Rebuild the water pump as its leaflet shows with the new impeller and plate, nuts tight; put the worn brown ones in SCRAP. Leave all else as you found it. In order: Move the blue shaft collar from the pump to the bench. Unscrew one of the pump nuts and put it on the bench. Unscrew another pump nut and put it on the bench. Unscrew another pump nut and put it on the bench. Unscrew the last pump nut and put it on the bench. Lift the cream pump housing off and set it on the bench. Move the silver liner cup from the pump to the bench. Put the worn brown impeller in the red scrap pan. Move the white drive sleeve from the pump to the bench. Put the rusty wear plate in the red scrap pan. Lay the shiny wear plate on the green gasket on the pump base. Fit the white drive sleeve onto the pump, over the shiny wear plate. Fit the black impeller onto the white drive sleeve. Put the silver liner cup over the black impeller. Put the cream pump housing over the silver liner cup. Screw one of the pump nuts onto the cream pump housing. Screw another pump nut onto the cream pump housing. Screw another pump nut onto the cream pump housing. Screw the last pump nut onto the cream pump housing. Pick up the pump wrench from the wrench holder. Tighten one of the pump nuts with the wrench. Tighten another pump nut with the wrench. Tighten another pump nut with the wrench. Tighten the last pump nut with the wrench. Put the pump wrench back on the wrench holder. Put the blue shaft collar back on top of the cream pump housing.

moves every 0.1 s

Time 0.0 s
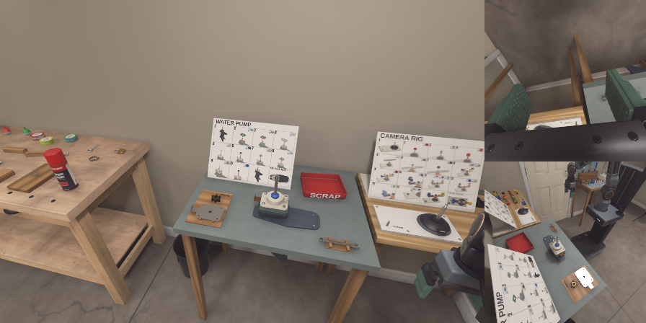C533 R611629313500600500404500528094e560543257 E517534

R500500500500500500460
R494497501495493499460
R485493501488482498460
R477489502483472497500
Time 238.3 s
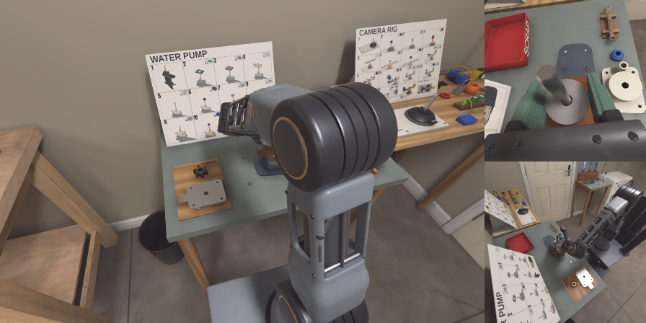C548 R536609377580550534539500408052e523540295 E486549

R500456500
R500456500
R500456501
R500458500
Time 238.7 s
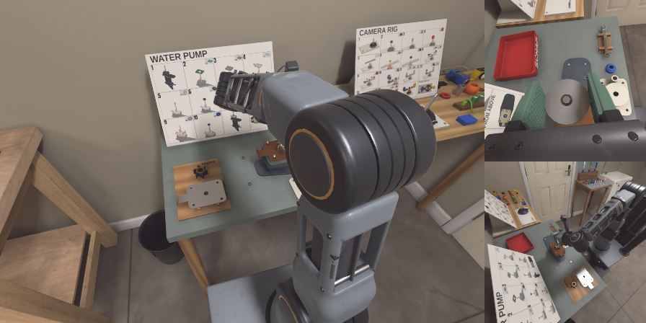C548 R536591377580550533539500408052e526538288 E486549

R500466495
R500477488
R499492477
R498506468
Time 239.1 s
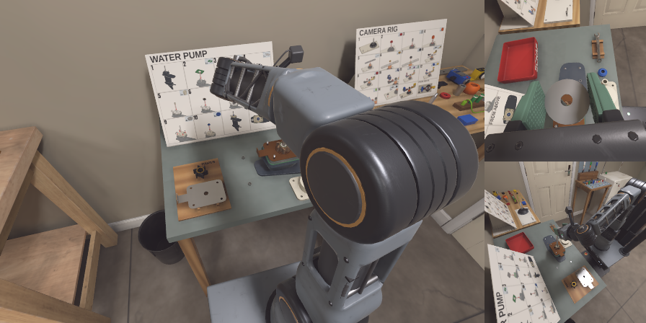C548 R535583370580550534539500408052e529536281 E486549

R498521467
R497535471
R496548475
R495555477
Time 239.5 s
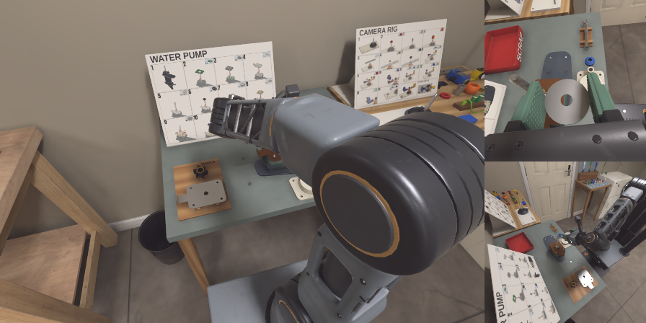C548 R534599358580550534539500408052e530536275 E486549

R495558478
R496558479
R496557481
R497553485
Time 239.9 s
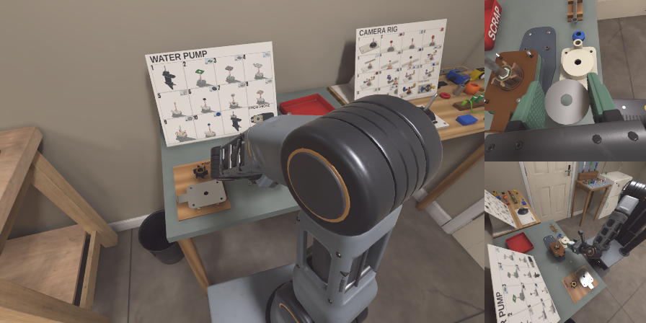C548 R532623350580549534539500408052e525537283 E486549

R498546491
R499537495
R500525498
R500515500
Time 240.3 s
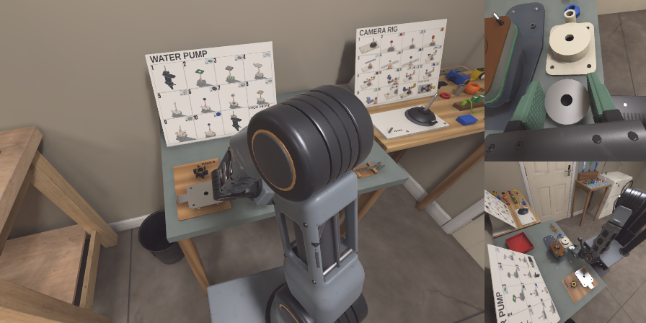C548 R532637348580550534539500408052e518541293 E486549

R500509500
R500508500
R500505500
hold
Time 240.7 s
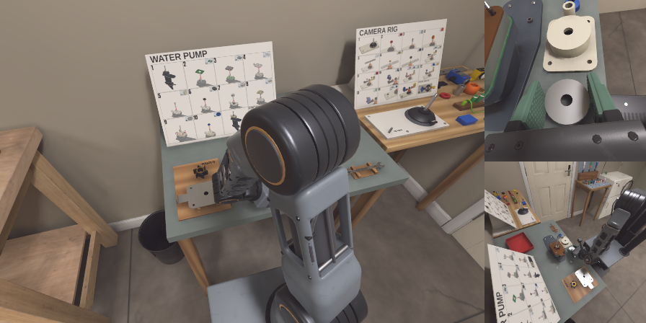C548 R532640348580550534539500408052e516542296 E486549

hold
R500501500
R500502500
hold
hold
R500501500
R500500500500500500519
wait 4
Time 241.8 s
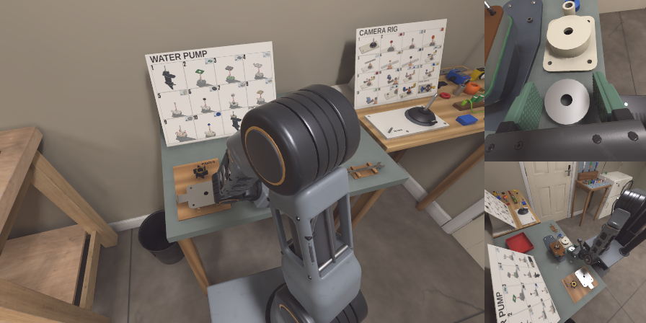C548 R532640348580550534539500408069e516542296 E486549

hold
hold
hold
R494489499
R489477498500499500490
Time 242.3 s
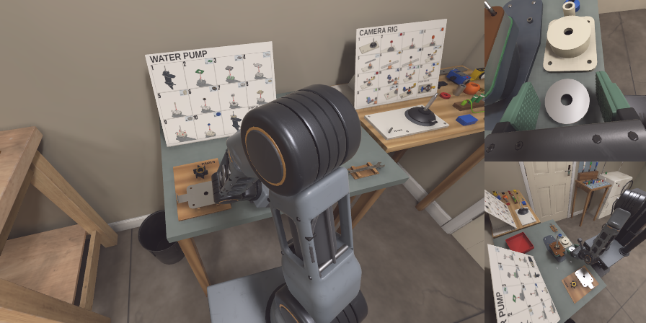C548 R531638348580550534539500408071e516542295 E486549

R488464500500498500500
R491458506500496500500
R495457517500495500500
R499460528500494500500
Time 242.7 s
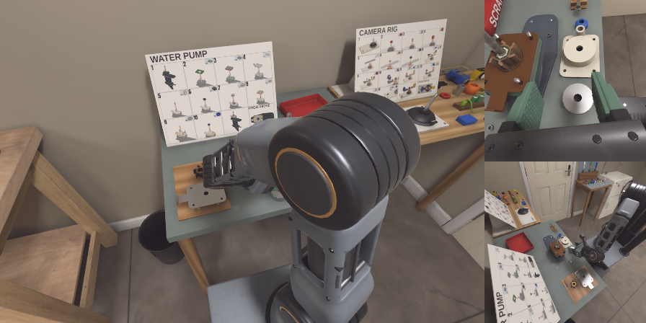C548 R527622351578550538544500410061e523538284 E486549

R500470540500494500500
R500480547500494500500
R500488543500495499500
R500493532500496499500
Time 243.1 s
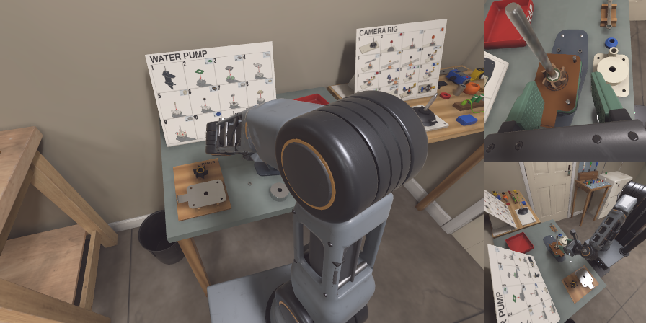C548 R527612368575551543550500414061e524538287 E486549

R500496516
R500499506501499500500
hold
hold
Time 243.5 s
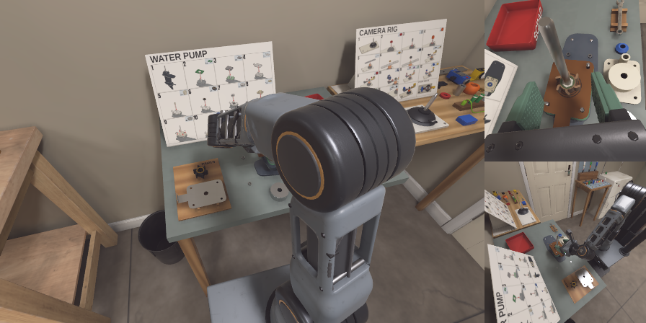C548 R527611372574550545552500415061e523539289 E486549

R507509505
R514517510
R517520511500501500500
R516517510
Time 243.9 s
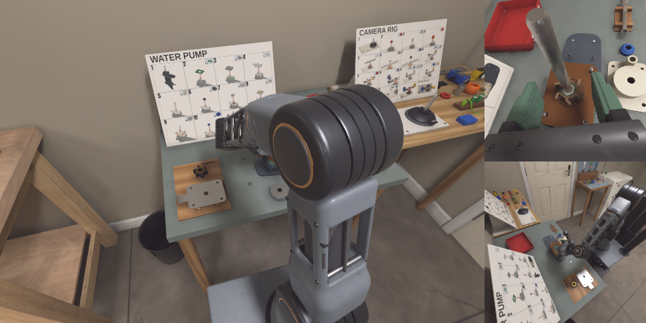C548 R532617375574550545552500414061e523540293 E486549

R514515508
R513514507
R507508505
R503503502500500500460
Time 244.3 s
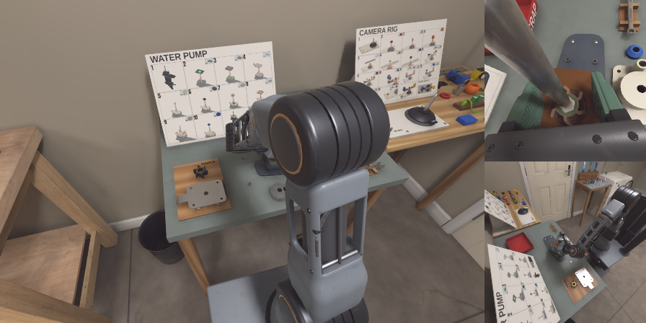C548 R537622378574550545551500414061e523541297 E486549

R500499500500500500460
R500499499500500500460
hold
R500500500500500500460
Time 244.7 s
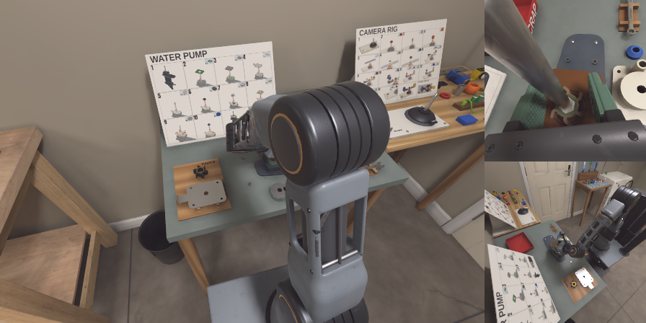C548 R537622378574550545551500414050e523541297 E486549

R500500501500500500460
R500500500500500500460
R500500500
hold
hold
